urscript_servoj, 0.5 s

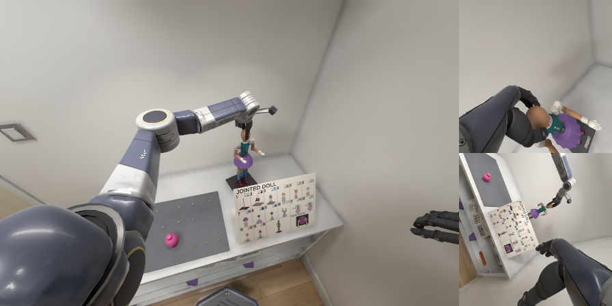R joints 91 65 -45 114 98 -101 -49, 358 -364 493, 30 -17 -94, 51 86 0, 96, tips 15 -12 123, 21 106 124, 4 106 125, -13 107 122, -28 104 102. L joints 19 93 -93 50 64 -67 58, 720 178 404, 1 -1 -100, -93 -36 0, 41, tips 17 -17 125, 24 -72 126, 6 -73 125, -10 -43 56, -22 -42 51. Torso joints 721. Base. Camera 110 28 848, 69 27 -68, 36 -93 0
servoj([1.5927, 1.1407, -0.7811, 1.9856, 1.7073, -1.7571, -0.8606]) # right
rq_move(0) # right
set_thumb([0.015, -0.012, 0.123]) # right
set_index([0.021, 0.106, 0.124]) # right
set_middle([0.004, 0.106, 0.125]) # right
set_ring([-0.013, 0.107, 0.122]) # right
set_little([-0.028, 0.104, 0.102]) # right
servoj([0.3280, 1.6190, -1.6285, 0.8643, 1.1116, -1.1641, 1.0186]) # left
rq_move(147) # left
set_thumb([0.017, -0.017, 0.125]) # left
set_index([0.024, -0.072, 0.126]) # left
set_middle([0.006, -0.073, 0.125]) # left
set_ring([-0.010, -0.043, 0.056]) # left
set_little([-0.022, -0.042, 0.051]) # left
set_torso([0.721])
set_base([0.000, 0.000, 0.0000])

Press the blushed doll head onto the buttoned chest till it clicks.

servoj([1.5863, 1.1437, -0.7837, 1.9817, 1.7038, -1.7544, -0.8583]) # right
servoj([0.3249, 1.6060, -1.6293, 0.8572, 1.1056, -1.1586, 1.0173]) # left
rq_move(186) # left
set_thumb([0.017, -0.039, 0.119]) # left
set_index([0.023, -0.060, 0.123]) # left
set_middle([0.006, -0.064, 0.123]) # left
set_ring([-0.011, -0.043, 0.056]) # left
set_little([-0.021, -0.041, 0.052]) # left
set_base([0.000, 0.000, 0.0002])
